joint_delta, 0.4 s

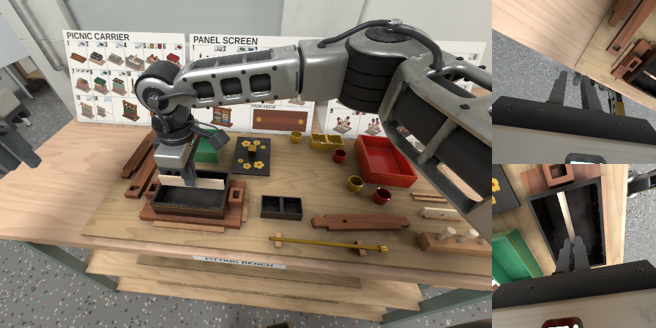R joints 94 3 -99 81 -85 82 3, 429 56 100, 0 0 -100, -96 27 0, 4. L joints 103 64 -93 99 -82 98 -144, 439 330 194, -1 0 -100, 0 -100 0, 24. Torso joints 376. Base. Head -10 46. Camera 119 -14 450, 68 -12 -72, -17 -98 0

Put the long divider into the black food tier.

R473496478493478473500496 L498501499501499497500500 T502 B500500500 E500500
